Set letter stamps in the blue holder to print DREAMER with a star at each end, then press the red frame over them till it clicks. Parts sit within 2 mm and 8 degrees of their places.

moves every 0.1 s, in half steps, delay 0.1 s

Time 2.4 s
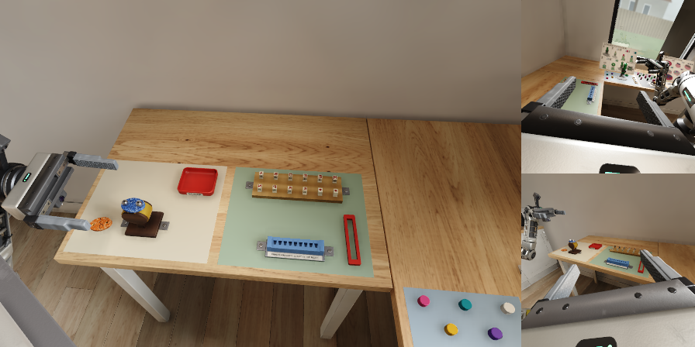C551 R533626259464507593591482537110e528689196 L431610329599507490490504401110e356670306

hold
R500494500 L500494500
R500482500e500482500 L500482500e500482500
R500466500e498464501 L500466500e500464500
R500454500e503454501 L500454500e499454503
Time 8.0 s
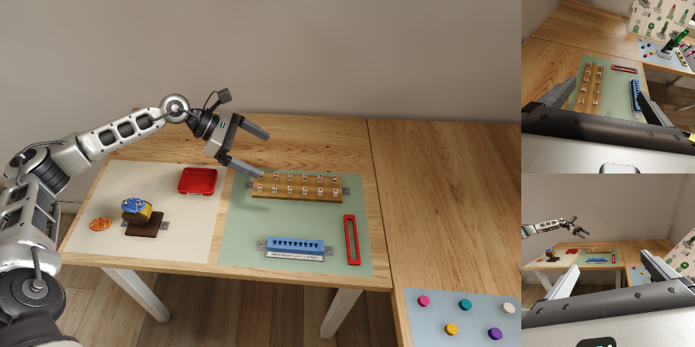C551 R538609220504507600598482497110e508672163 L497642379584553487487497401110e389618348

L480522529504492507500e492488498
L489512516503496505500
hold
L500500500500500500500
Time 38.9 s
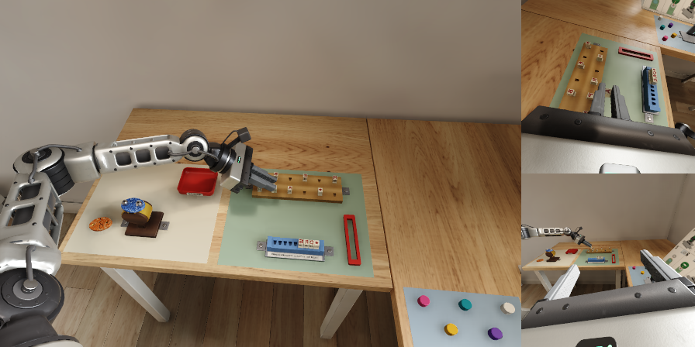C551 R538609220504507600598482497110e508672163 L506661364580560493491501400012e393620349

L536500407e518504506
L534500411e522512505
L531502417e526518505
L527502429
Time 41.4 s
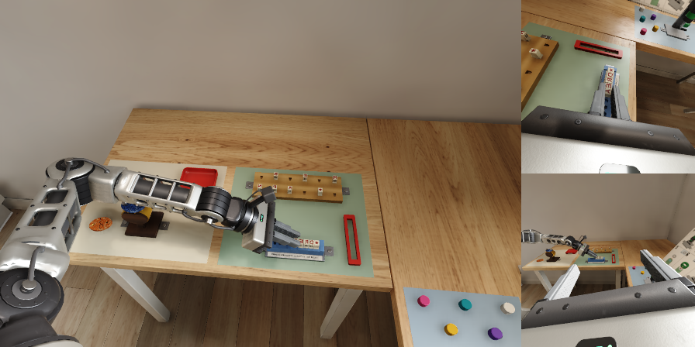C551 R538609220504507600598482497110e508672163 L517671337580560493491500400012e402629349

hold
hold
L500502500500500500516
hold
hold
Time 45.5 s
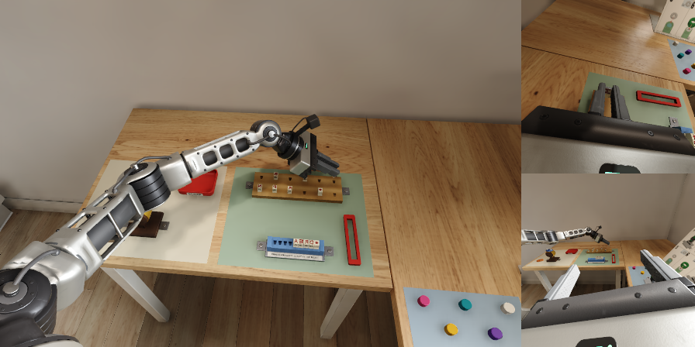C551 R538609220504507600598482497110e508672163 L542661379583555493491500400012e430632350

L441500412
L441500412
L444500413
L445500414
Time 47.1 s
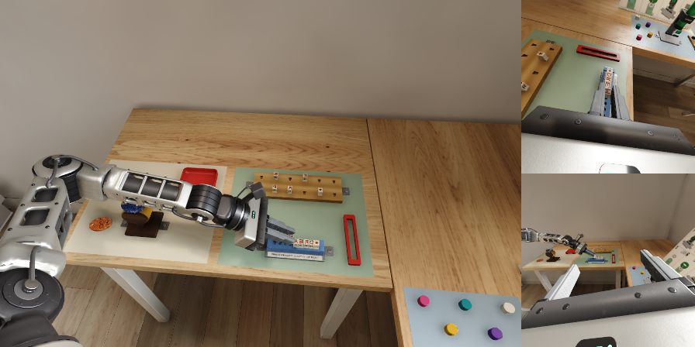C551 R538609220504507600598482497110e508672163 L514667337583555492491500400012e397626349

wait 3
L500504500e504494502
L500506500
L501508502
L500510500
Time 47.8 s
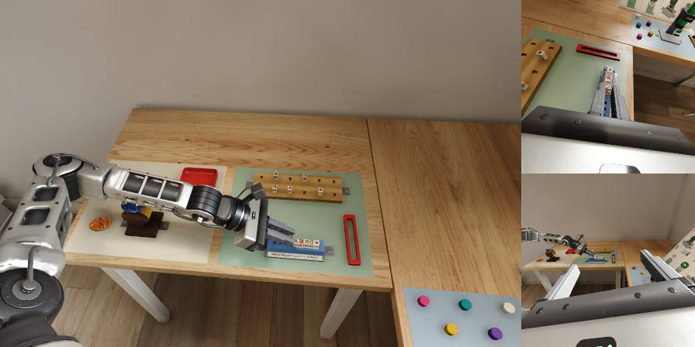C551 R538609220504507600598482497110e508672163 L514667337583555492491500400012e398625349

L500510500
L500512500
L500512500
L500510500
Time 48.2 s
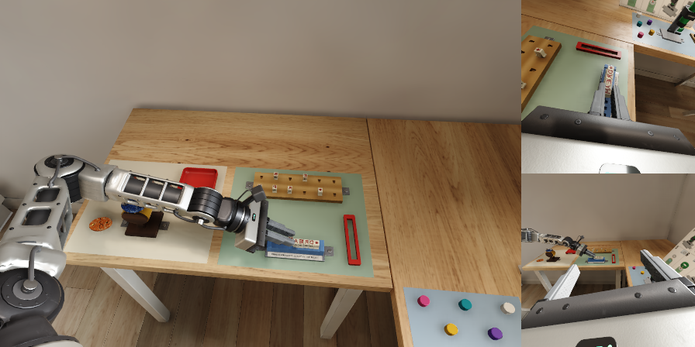C551 R538609220504507600598482497110e508672163 L514670337583555492491500400012e398626349

L500506500
hold
hold
L500502500500500500516
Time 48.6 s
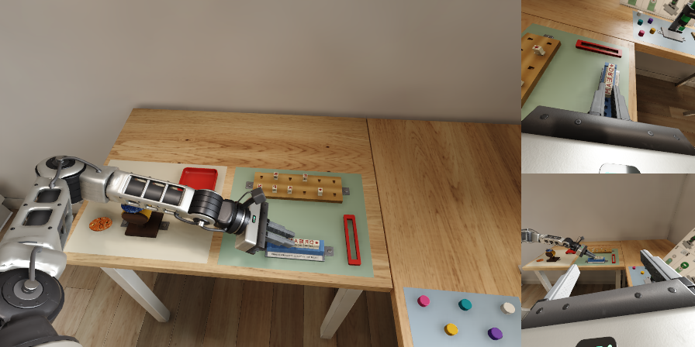C551 R538609220504507600598482497110e508672163 L514671337583555492491500400012e398627349

hold
hold
hold
L500490500
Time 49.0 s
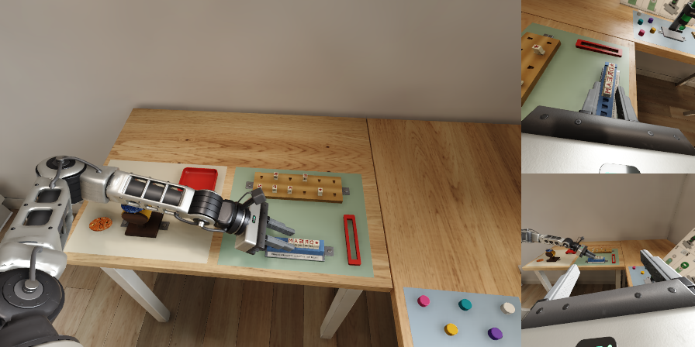C551 R538609220504507600598482497110e508672163 L514671337583555492491500400028e398627349

L500476500
L504468518
L514470550
L521480579
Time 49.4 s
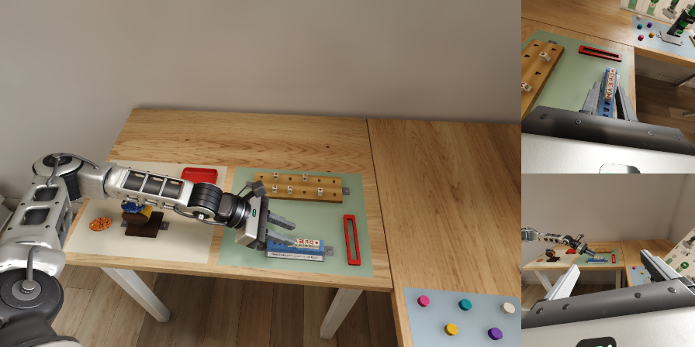C551 R538609220504507600598482497110e508672163 L515665342583555493491500400028e398624350

L524490591499500503500
L525498597
L527500596
L525500597501500502500
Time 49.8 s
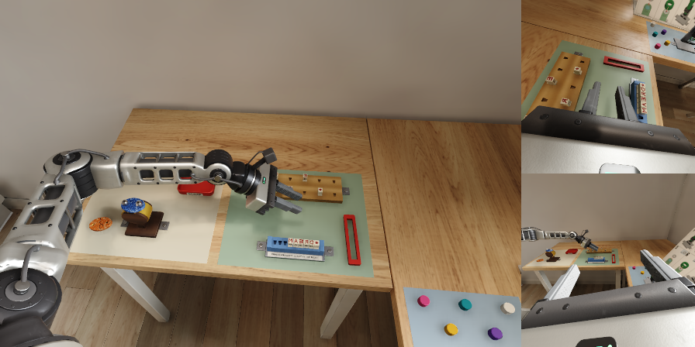C551 R538609220504507600598482497110e508672163 L521664363582556492491499400028e405626351

L525500597
L524504591
L522512581
L515524559
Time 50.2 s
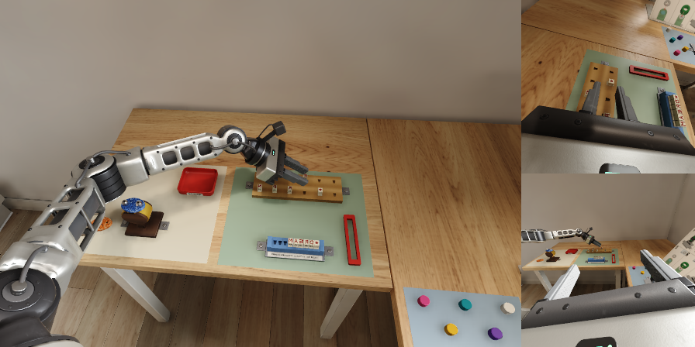C551 R538609220504507600598482497110e508672163 L526665382582557492490499400028e418630351

L506538532
L501538513
L500528504
L500516500
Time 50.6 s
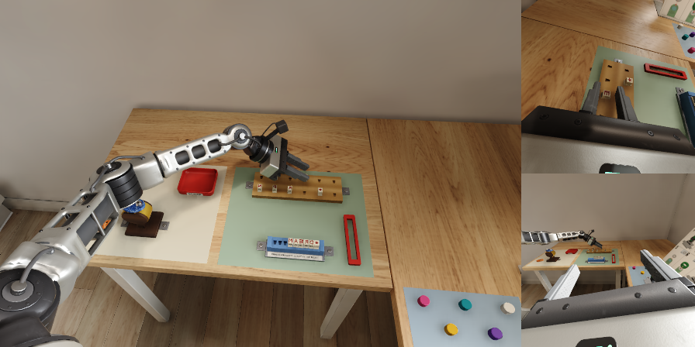C551 R538609220504507600598482497110e508672163 L527672386582557492491500400028e423633350

hold
hold
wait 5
L500500500500500500472
hold
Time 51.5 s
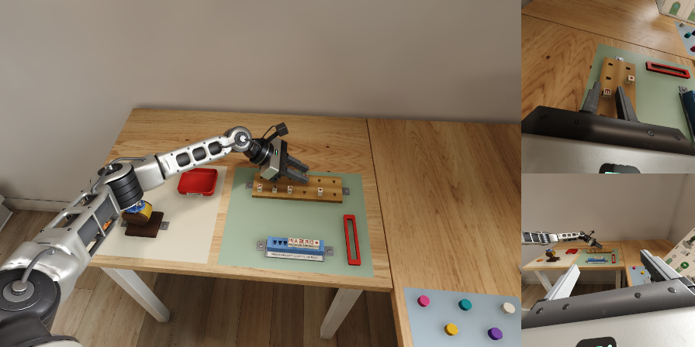C551 R538609220504507600598482497110e508672163 L527673386582557492491500400028e422634350

hold
hold
L500492500
L500476500
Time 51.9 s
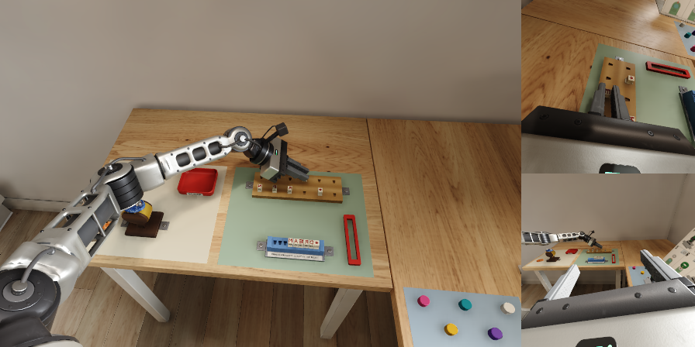C551 R538609220504507600598482497110e508672163 L527673386582557492491500400012e422634350

L496456490
L492440472
L483446447
L474472420
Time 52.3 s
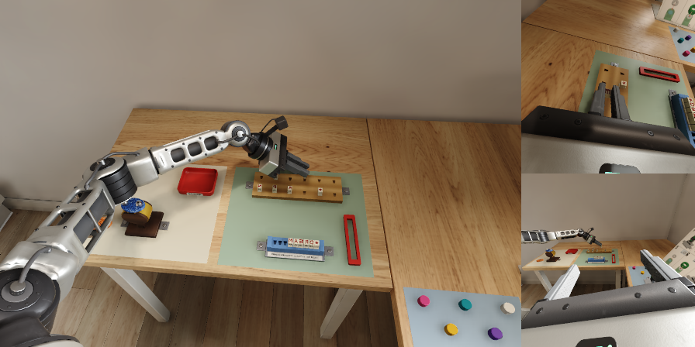C551 R538609220504507600598482497110e508672163 L525663382582557493491500400012e415628352

L467494401
L465500395
L468500395
L469500397
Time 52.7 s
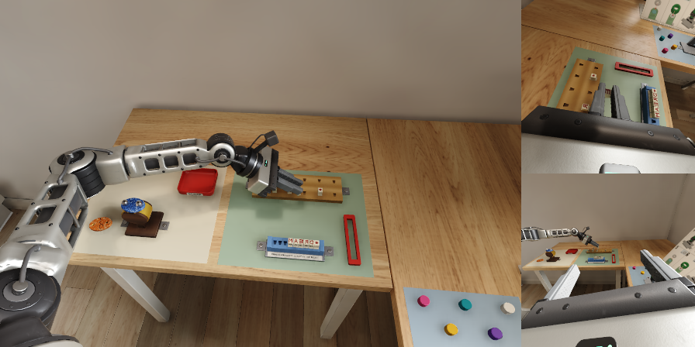C551 R538609220504507600598482498110e508672163 L518661361582557493491501400012e401623351

L470502403
L473502415
L481508434
L487520456
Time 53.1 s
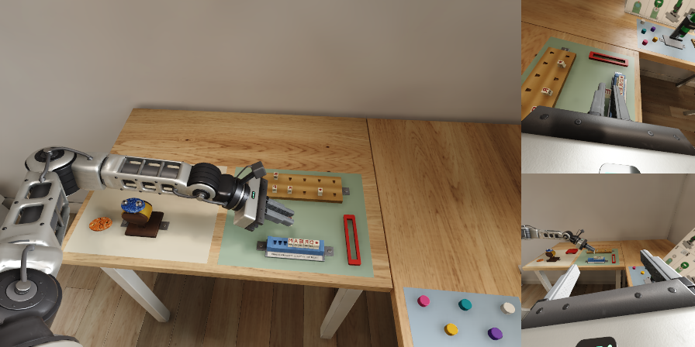C551 R538609220504507600598482497110e508672163 L512661341582557493491500400012e395621350

L492526476
L497522492
L499514498
L500508500
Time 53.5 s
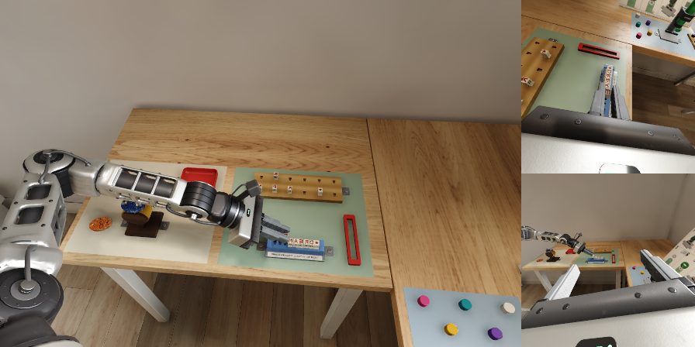C551 R538609220504507600598482497110e508672163 L511666337582557492491500400012e395622349

hold
hold
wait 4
L500502500
L501506502
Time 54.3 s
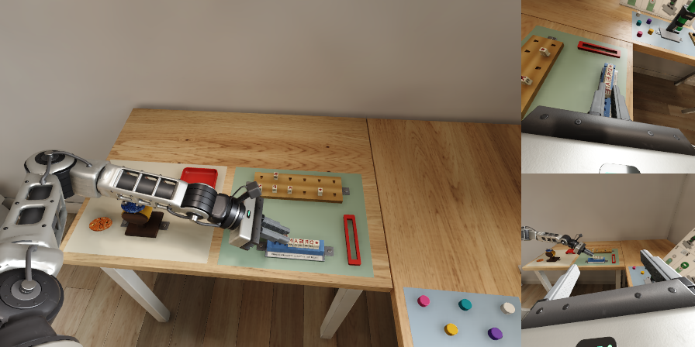C551 R538609220504507600598482497110e508672163 L511666337582557493491500400012e395623349

L501510502
L500510500
L499510498
L500512500
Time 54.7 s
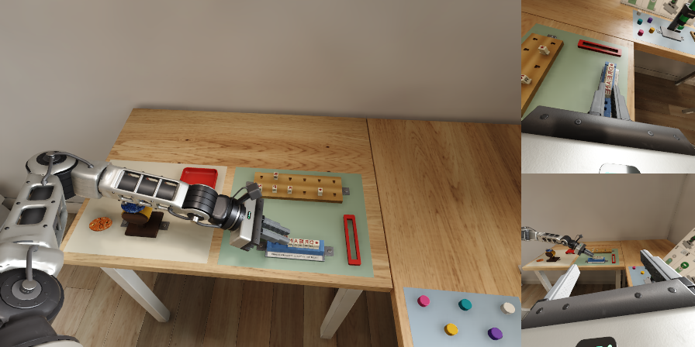C551 R538609220504507600598482497110e508672163 L511668337582557493491500400012e396623349

L500512500
L500510500
L500506500
hold
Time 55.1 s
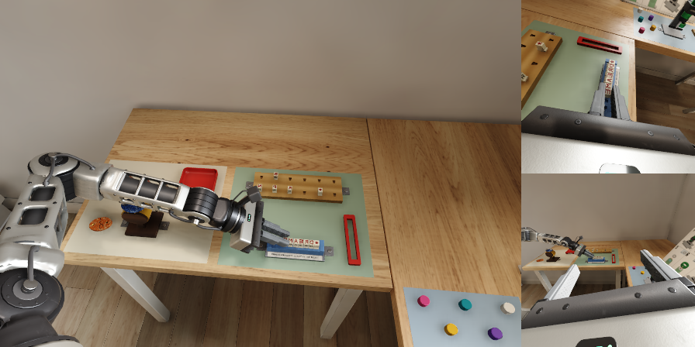C551 R538609220504507600598482497110e508672163 L511671337582557492491500400012e396624349

hold
L500502500500500500516
hold
hold
hold
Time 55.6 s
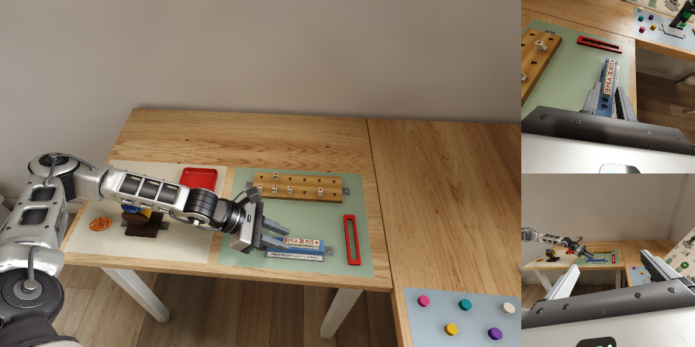C551 R538609220504507600598482497110e508672163 L511671337582557492491500400028e396624349

L500490500
L500476500
L503468520
L507472552501500502500
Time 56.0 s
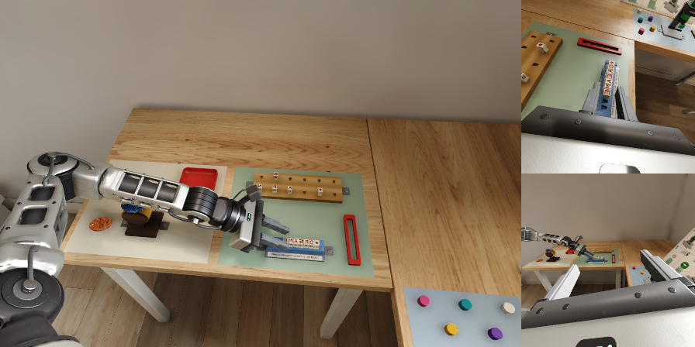C551 R538609220504507600598482497110e508672163 L511668337582557492491500400028e395623349

L510480581
L512492591499500503500
L512498596
L512500599501502502500
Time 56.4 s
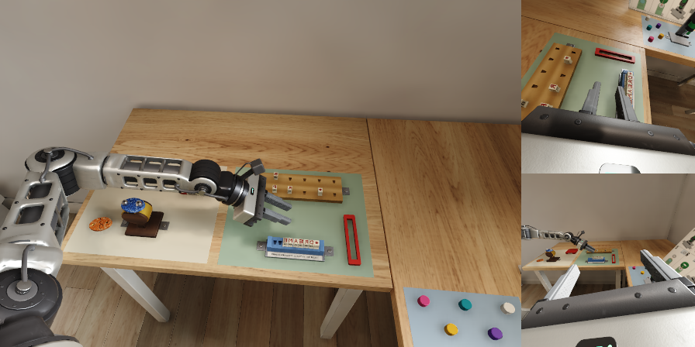C551 R538609220504507600598482497110e508672163 L513664355581558493491500400028e398622350

L510504592501500502500
L509514579
L507526557
L505536530e519512500
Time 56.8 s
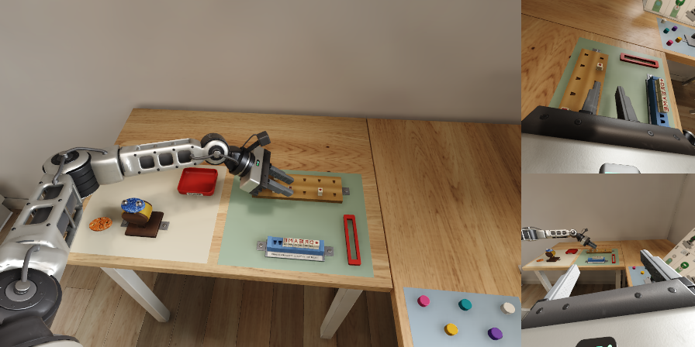C551 R538609220504507600598482497110e508672163 L515666374580559492491500400028e405626351

L502538511
L500526504
L500516500
L500506500
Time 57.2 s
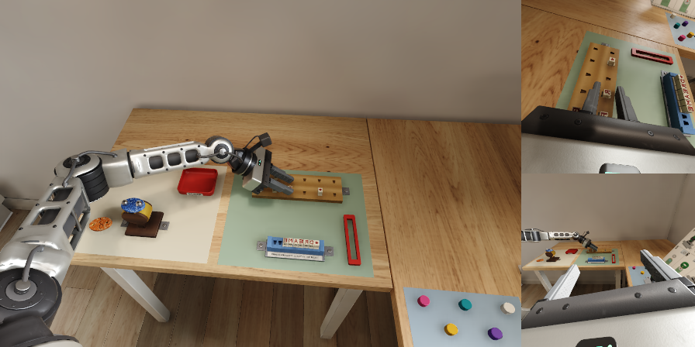C551 R538609220504507600598482497110e508672163 L516673376580559492491500400028e407628351

hold
hold
hold
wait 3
L500500500500500500472
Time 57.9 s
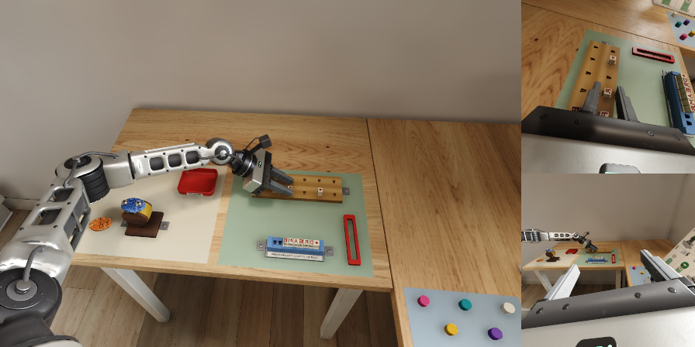C551 R538609220504507600598482497110e508672163 L516673376580559493491500400028e407628351

hold
hold
hold
L500490500
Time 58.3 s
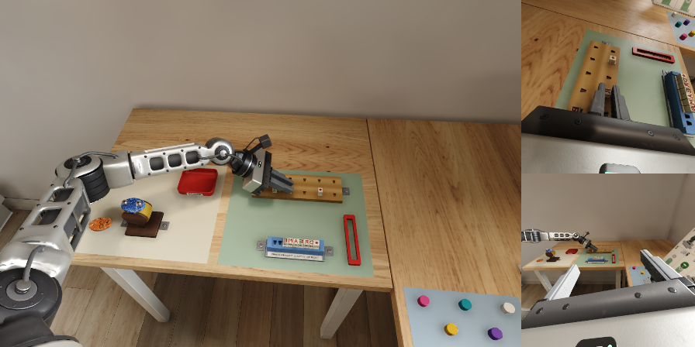C551 R538609220504507600598482497110e508672163 L516673376580559493491500400012e407628351

L500476500
L498456489
L494440471
L489446444
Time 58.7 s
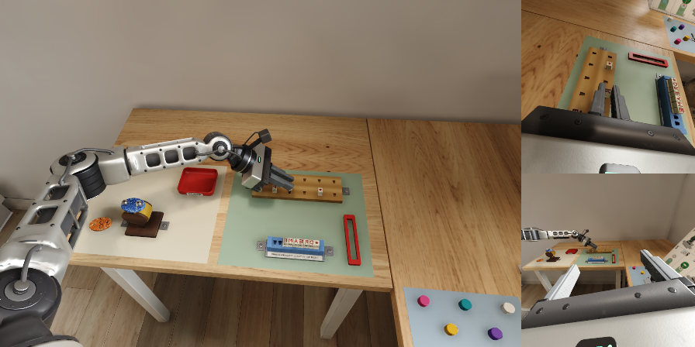C551 R538609220504507600598482497110e508672163 L515665373580559493491500400012e404624351

L483472416
L480492399
L480500395
L481502401
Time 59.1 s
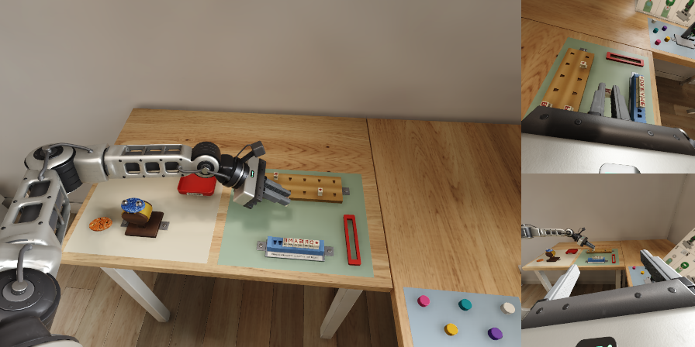C551 R538609220504507600598482497110e508672163 L511661353580559493491501400012e396619350

L482502414
L487510433
L491522456
L497526476
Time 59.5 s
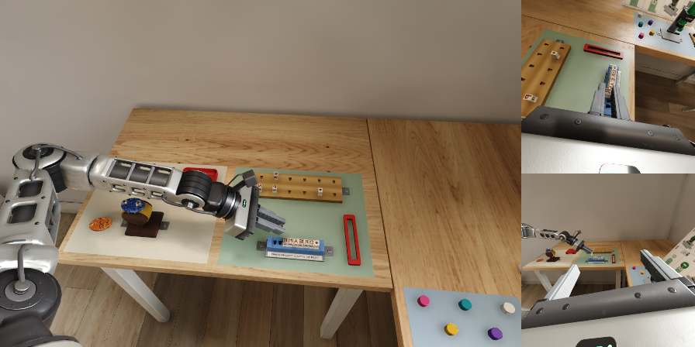C551 R538609220504507600598482497110e508672163 L508663338580559493491500400012e393618349

L499522491
L500516500
hold
hold
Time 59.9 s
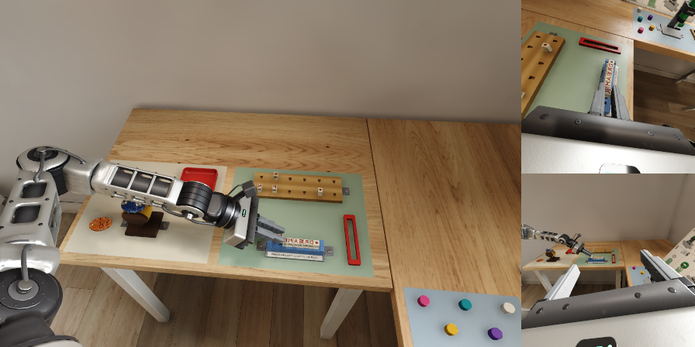C551 R538609220504507600598482497110e508672163 L508667337580559493491500400012e393620349

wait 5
L500502500
L500506500
L500510500
L500510500
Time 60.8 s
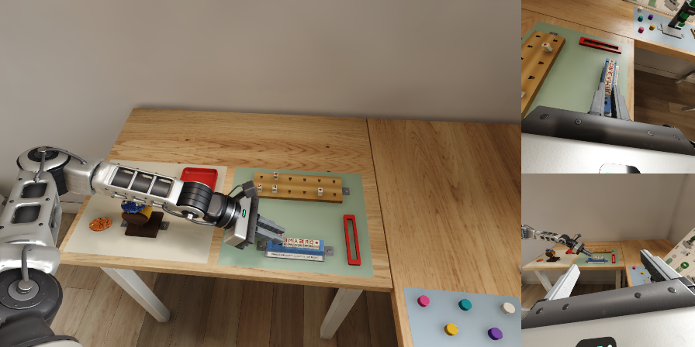C551 R538609220504507600598482497110e508672163 L508667337580559493491500400012e394620349

L499512498
L499512498
L500512500
L501510502
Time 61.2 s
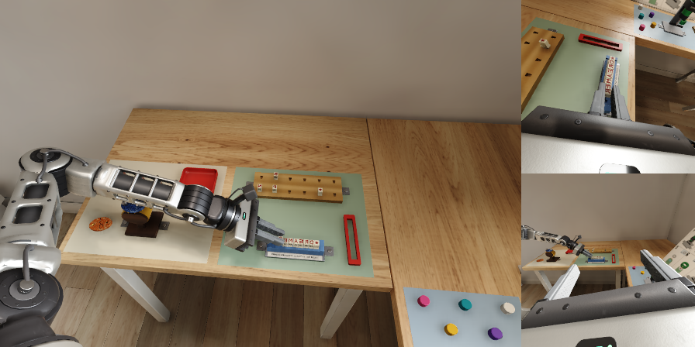C551 R538609220504507600598482497110e508672163 L508670337580559493491500400012e394621349

L500506500
L500502500
hold
hold
L500502500500500500516
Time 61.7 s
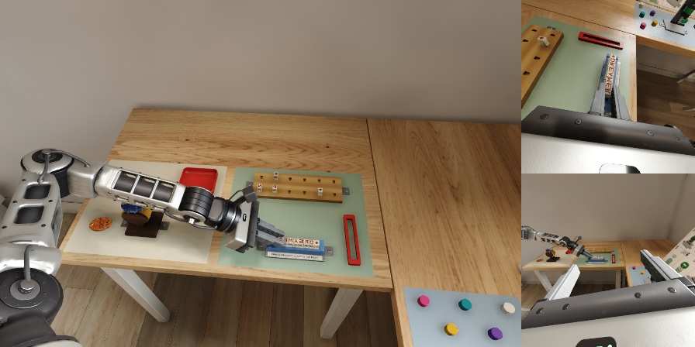C551 R538609220504507600598482497110e508672163 L508671337580559493491500400012e394621349

hold
hold
hold
L500490500
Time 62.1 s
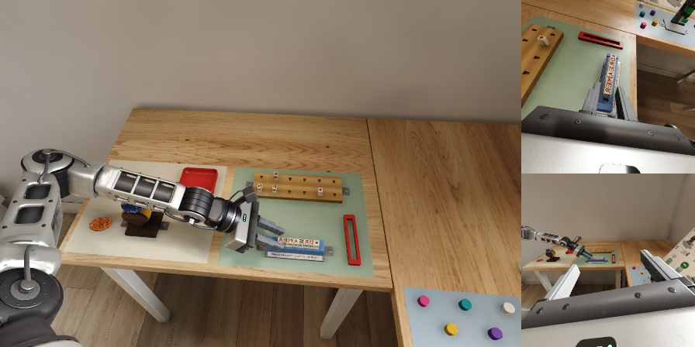C551 R538609220504507600598482497110e508672163 L508671337580559493491500400028e394621349

L500472500
L514464519
L539472551
L558484575
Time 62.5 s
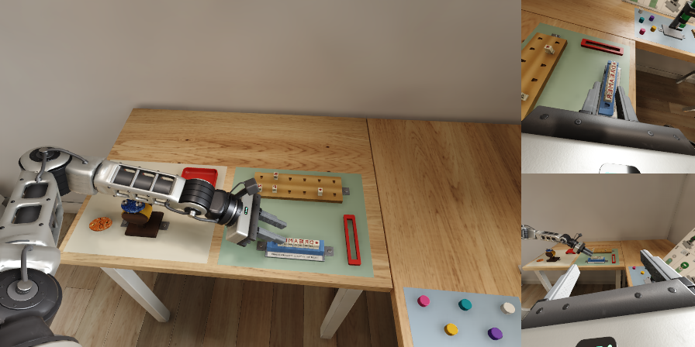C551 R538609220504507600598482497110e508672163 L512665342580559493491500400028e396621350

L564492585
L564498588501500497500e565520509
L564500588
L562504584501500497500
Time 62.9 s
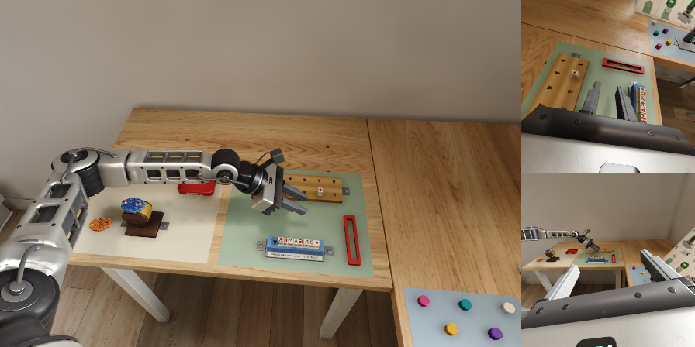C551 R538609220504507600598482497110e508672163 L526664361581558492491500400028e411626352

L556508576
L543522558
L524538535
L509542515
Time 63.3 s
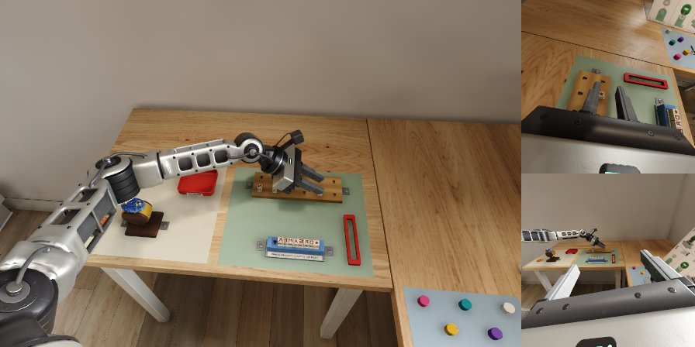C551 R538609220504507600598482497110e508672163 L535669374582557492490500400028e424631351

L503532505
L501518502
hold
hold
